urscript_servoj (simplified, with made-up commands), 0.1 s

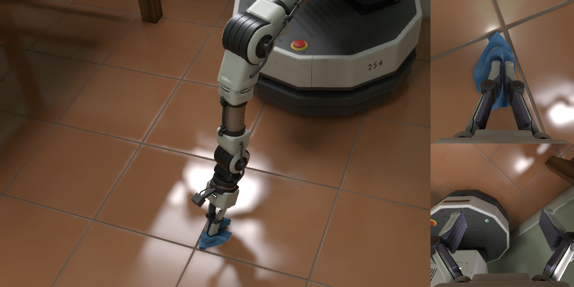R joints 170 0 113 0 -57 0, 447 -247 596, 0 0 -100, 0 -100 0, 96. L joints 84 20 72 -6 14 8, 593 454 27, 41 16 -90, 36 -93 0, 2. Torso joints 83. Camera 880 1447 1403, -22 -66 -72, -91 40 -9
right: servoj([2.9659, -0.0011, 1.9673, 0.0010, -0.9975, -0.0004])
right: rq_move(0)
left: servoj([1.4587, 0.3476, 1.2546, -0.0963, 0.2456, 0.1319])
left: rq_move(249)
set_torso([0.083])

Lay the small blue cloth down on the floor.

left: servoj([1.4390, 0.3412, 1.2363, -0.1071, 0.2495, 0.1516])
left: rq_move(255)
